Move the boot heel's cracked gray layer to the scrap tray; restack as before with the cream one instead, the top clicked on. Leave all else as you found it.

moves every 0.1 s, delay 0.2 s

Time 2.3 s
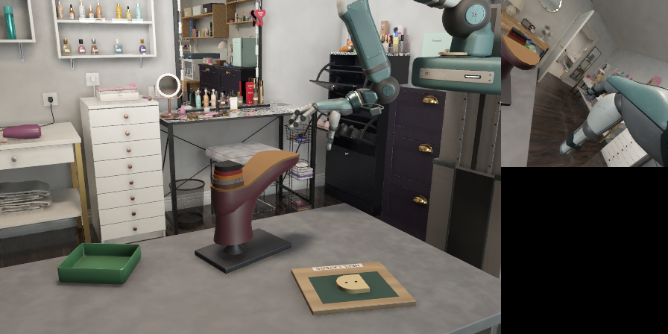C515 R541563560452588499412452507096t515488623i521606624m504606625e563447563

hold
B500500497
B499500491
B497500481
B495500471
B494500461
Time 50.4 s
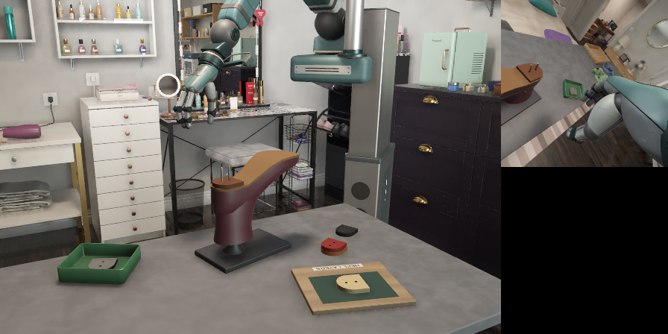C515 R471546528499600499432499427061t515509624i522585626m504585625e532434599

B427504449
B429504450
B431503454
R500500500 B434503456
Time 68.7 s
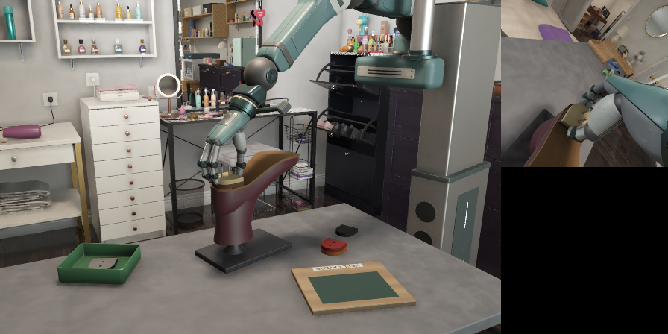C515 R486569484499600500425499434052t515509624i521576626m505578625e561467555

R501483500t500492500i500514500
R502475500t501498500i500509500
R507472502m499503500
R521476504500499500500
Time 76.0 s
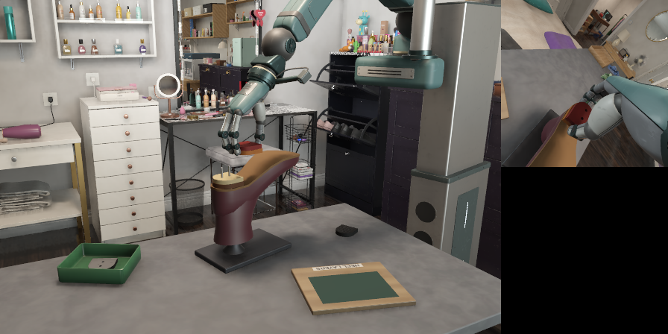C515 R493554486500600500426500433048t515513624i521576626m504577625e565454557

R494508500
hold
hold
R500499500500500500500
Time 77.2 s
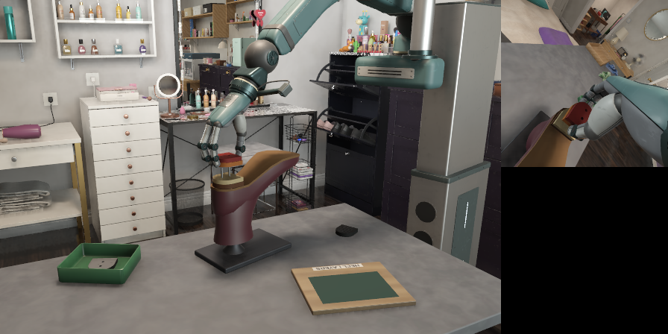C515 R487560485498600500426499433048t515513624i521576626m504577625e563460556

R500503500
hold
hold
hold
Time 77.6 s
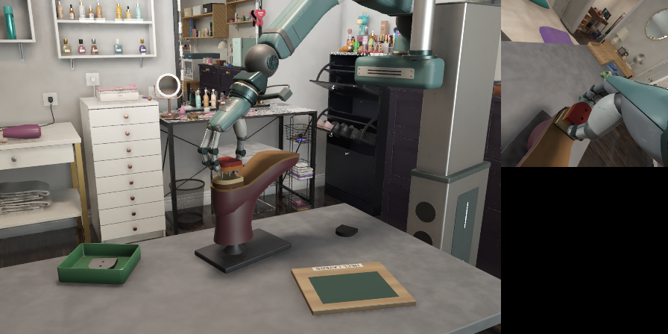C515 R487562485498600500426499433048t515513624i521576626m504577625e562462556

R500504500
R500509500
R500511500
R500510501
R501506501
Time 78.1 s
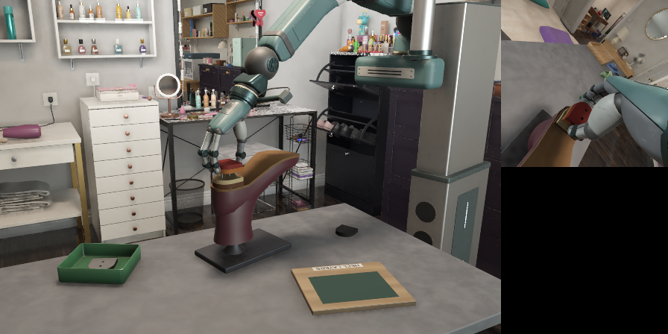C515 R487564485498600500426499433048t515513624i521576626m504577625e562464556

hold
hold
R500500500
hold
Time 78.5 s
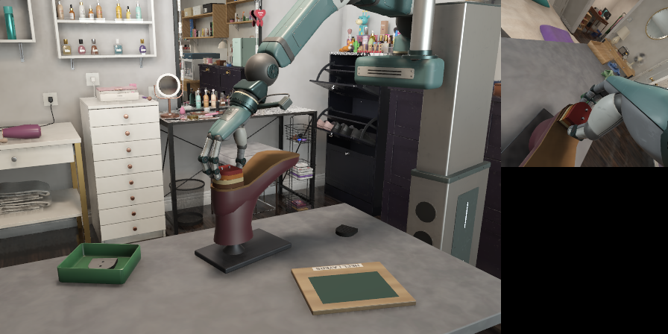C515 R487566485498600500426499433048t515513624i521576626m504577625e562465555

Rt500510499i499494499m501496499
Rt500503500i500498500m500499500
R500498500t500499500i500501500m500501500
Rt500497500i500503500m500503500
R500496500t500495500i500505500m500505500
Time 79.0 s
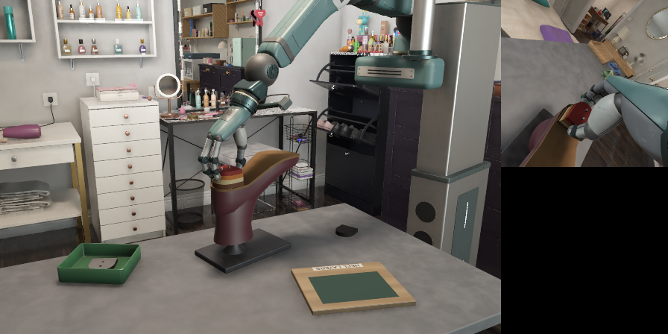C515 R487567485498600500426499433049t515512625i521576626m504577625e562465555

R501490501t500489500i500514500m500512500
R502483501500501500500t500493500i500511500m500510500
R508477504499501499500t500497500
R517477509
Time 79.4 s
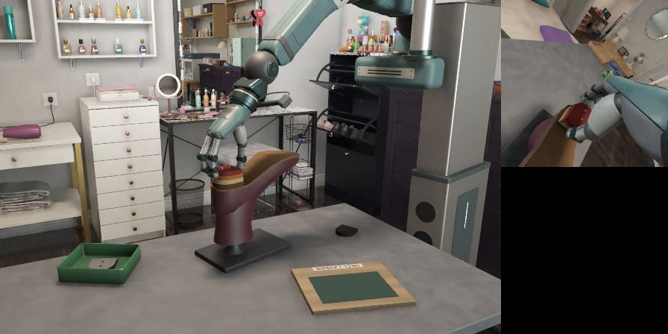C515 R487564485498600500426499433066t515505625i521586626m504586626e562462556

R531482516
R542488521500498500500
R549493524
R551495524500497499500
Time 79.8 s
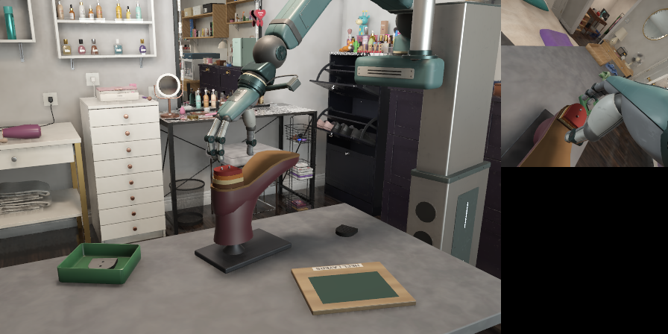C515 R496556490499600499426499433070t515504625i521590626m504589625e568446559

R552495525501497499500
R552495525501497499500
R552495525500496500500
R552496524500496500500
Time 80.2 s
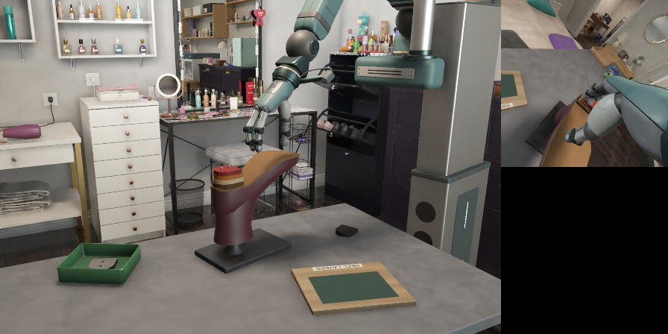C515 R516553500499600499428498430070t515504625i521590626m504589625e576432563

R552499524501496499500
R552504524501496499500
R549514522501495499500
R545524520500495499500
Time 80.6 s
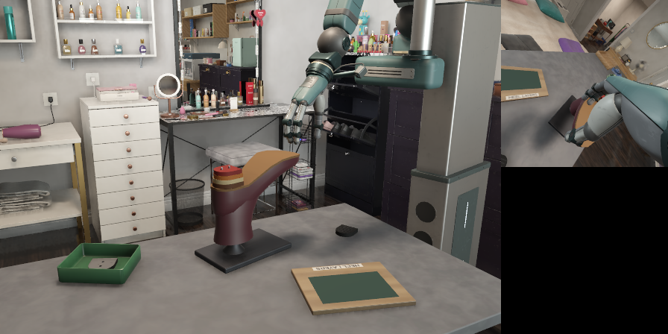C515 R537552510499600499432498426070t515504625i521590626m504589625e585422566

R539536516500496499500
R531545512500496499500
R522551508
R516554505500498500500
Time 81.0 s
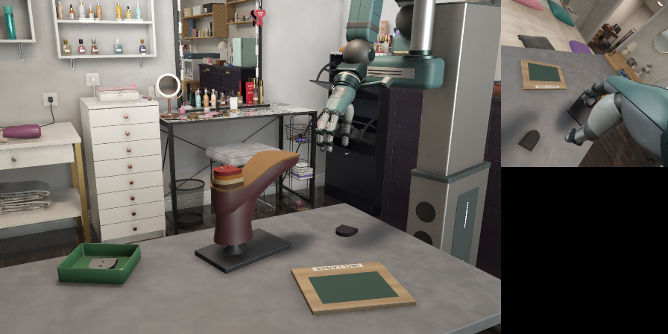C515 R556566519499600499438499422070t515504625i521590626m504589625e584428560

R510556502500498500500
R505555500
R502552499
R502546499
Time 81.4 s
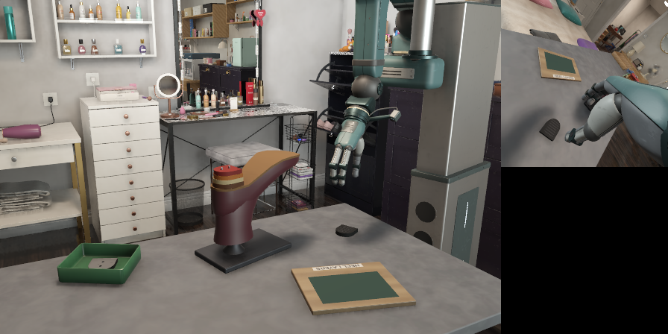C515 R560589520499600500440499420070t515504625i521590626m504589625e577448549

R501535499
R501523499
R500511500
hold
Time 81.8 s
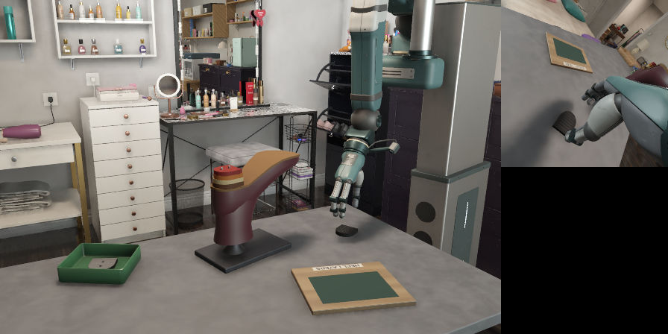C515 R561603520500600499440499420070t515504625i521590626m504589625e574463544

hold
hold
hold
R500505500t500504500i500496500m500495500
R500512500
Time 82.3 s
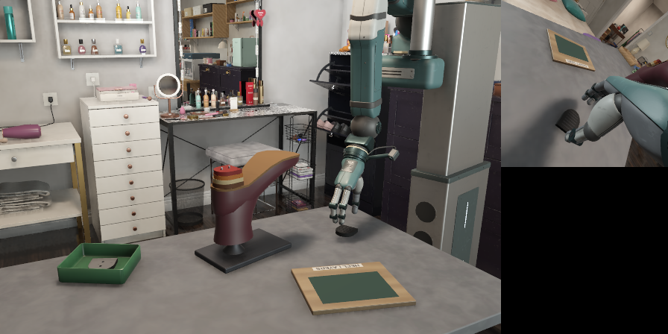C515 R561605520499600499440499420070t515504625i521590626m504589625e574464544

R501518500i500496500m500495500
R501521500t500499500i500501500m500499500
R500519500t500503500i500498500m500499500
R500514500
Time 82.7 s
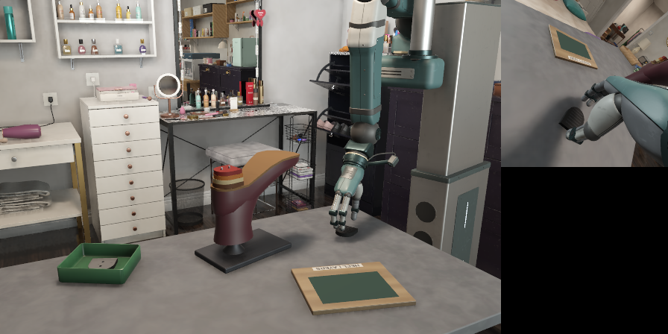C515 R561613520500600499440499420063t515507625i521586626m504584625e573471543

Rt500503500m500498500
Rm500499500
R500501500t500504500i500498500m500499500
Rt500501500i500499500m500501500
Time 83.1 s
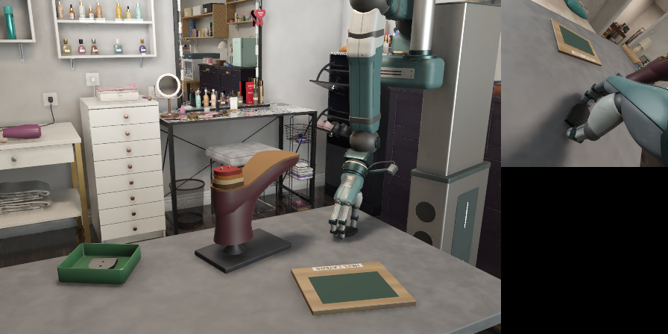C515 R561615520500600499440499420059t515510625i521583626m504583625e573474542

Rt500504500i500496500m500495500
Ri500495500
Rm500495500
Rt500504500i500495500m500495500
Rt500504500i500495500m500495500
Rt500505500i500494500m500495500
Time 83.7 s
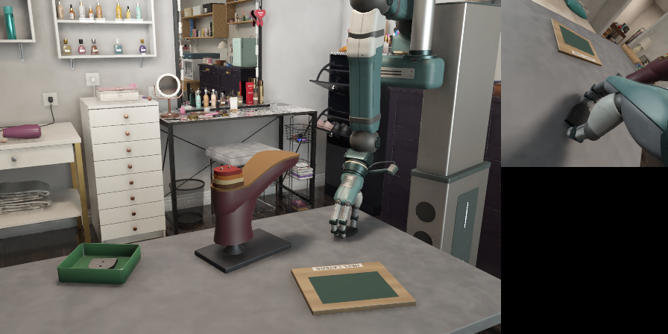C515 R561615520500600499440499420053t515511625i521579626m504579625e573474542

Ri500494500m500495500
Rt500501500i500494500m500499500
Ri500498500
Rt500507499i500497499m500498499
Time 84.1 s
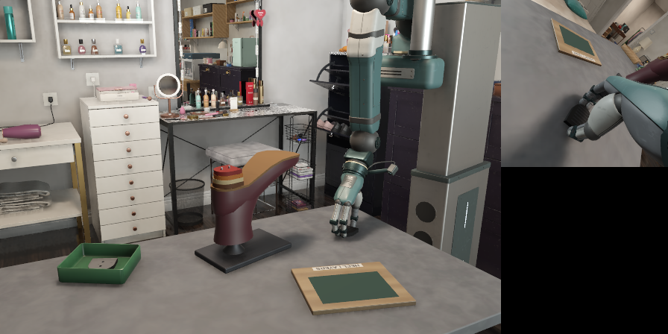C515 R561615520500600499440499420047t515511625i521572626m504574626e573474542

Rt501512499i500495499m500496499
Rt501514498i500492498
R500499500t501513499m500496499
R500493500t501514499i499491499m500494499
R500483501
R500469501
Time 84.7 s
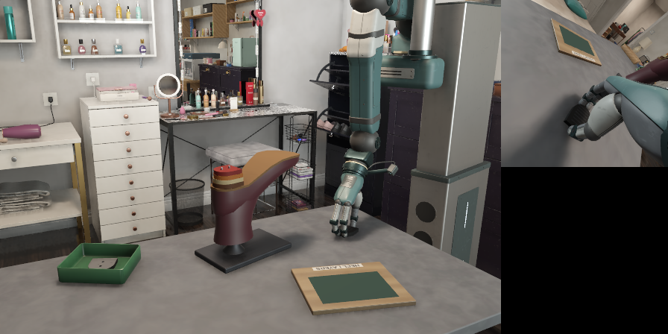C515 R561615520500600499440499420045t515513624i522572625m504574625e573473543

R499457501
R499449501
R499444501
R498442501
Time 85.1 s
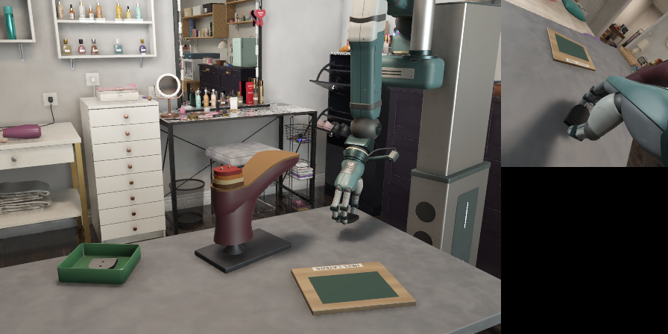C515 R560601520499600499440499420044t515513625i521572626m504573626e575457546

R496442500500501500500
R492443498
R487444495500502500500
R479447492500503500500
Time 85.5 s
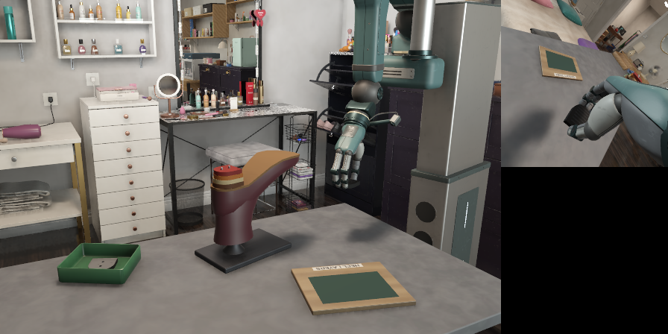C515 R559577520499600499439498421044t515513625i521572626m504573626e581435555

R472453488501504499500
R463462483501504500500
R456471480500504500500t500514499i500492498
R451484477500505500500
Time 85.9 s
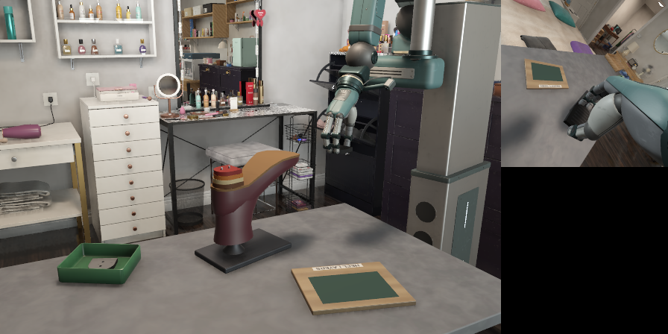C515 R550556516500600499435499424044t515513625i521572626m504573626e587421566

R448493476500505500500
R447501475500504501500
R447504475500504501500
R447506475500504501500
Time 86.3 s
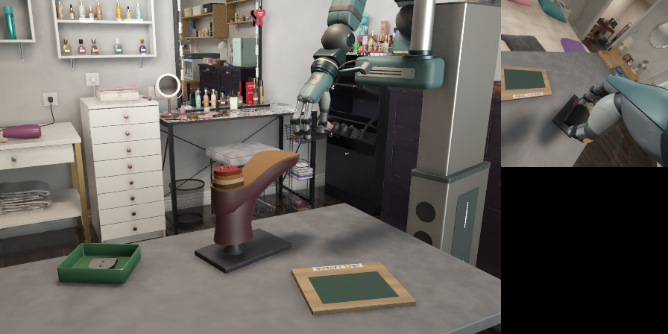C515 R527550505500600500430500428044t515513625i521571626m504573626e581426565

R447506476499503501500
R448505476499503501500
R448506476499503501500
R452508477500503501500
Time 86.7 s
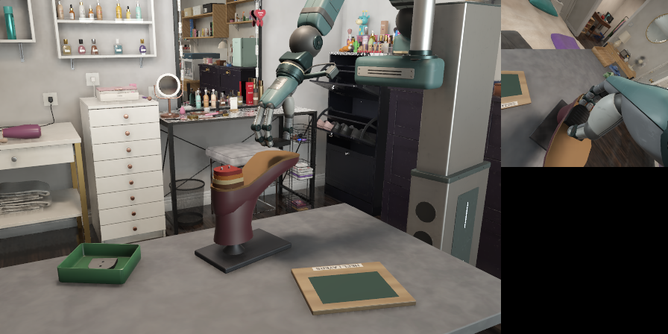C515 R508552496500600500427500431044t515513625i521571626m504573626e571439561

R458510480
R471512486499501501500
R483513492499501501500
R493509497
